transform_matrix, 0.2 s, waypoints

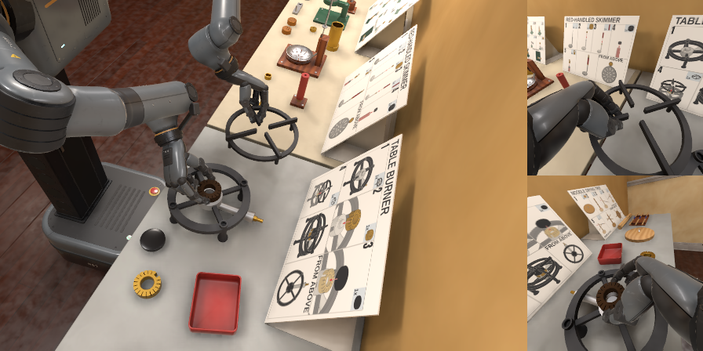R 506 -201 871, 69 8 -72, 2 -100 -10, 33, tips 14 11 124, 26 78 125, 6 44 69, -13 40 61. L 563 35 916, 30 -44 -85, -76 -64 6, 0, tips 17 -38 123, 24 -55 125, 6 -54 125, -14 -43 55. Camera 675 -657 1571, -5 61 -79, 96 24 12
right matrix: 0.727 0.018 0.687 0.506 -0.053 -0.995 0.082 -0.201 0.685 -0.095 -0.722 0.871; gripper: 0.033; thumb: 0.014 0.011 0.124; index: 0.026 0.078 0.125; middle: 0.006 0.044 0.069; ring: -0.013 0.040 0.061
left matrix: 0.571 -0.764 0.301 0.563 -0.627 -0.642 -0.440 0.035 0.530 0.063 -0.846 0.916; gripper: 0.000; thumb: 0.017 -0.038 0.123; index: 0.024 -0.055 0.125; middle: 0.006 -0.054 0.125; ring: -0.014 -0.043 0.055

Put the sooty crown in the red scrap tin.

right matrix: 0.757 -0.048 0.652 0.516 -0.104 -0.993 0.048 -0.228 0.645 -0.105 -0.757 0.891; gripper: 0.019; thumb: 0.019 0.034 0.121; index: 0.024 0.057 0.120; middle: 0.006 0.044 0.067; ring: -0.013 0.040 0.059
left matrix: 0.570 -0.765 0.299 0.562 -0.624 -0.640 -0.448 0.035 0.534 0.069 -0.843 0.919; thumb: 0.023 -0.070 0.106; index: 0.022 -0.034 0.114; middle: 0.006 -0.042 0.118; ring: -0.014 -0.043 0.056
